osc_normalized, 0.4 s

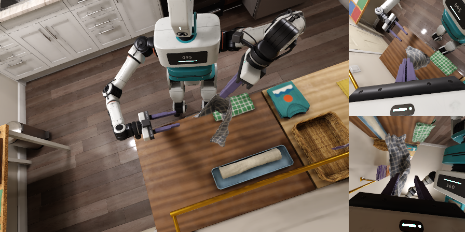R 466 -55 1143, -30 93 -19, -95 -31 0, 53. L 443 152 1351, 16 -44 -88, -91 27 -31, 2. Base. Camera 754 67 1976, -34 -14 -93, -3 99 -14

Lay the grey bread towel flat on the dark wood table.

[0.056, 0.148, -0.014, 0.016, 0.007, 0.099, 0.17, 0.000, 0.000, 0.000, 0.000, 0.000, 0.000, 1.00, 0.000, 0.000, 0.000]
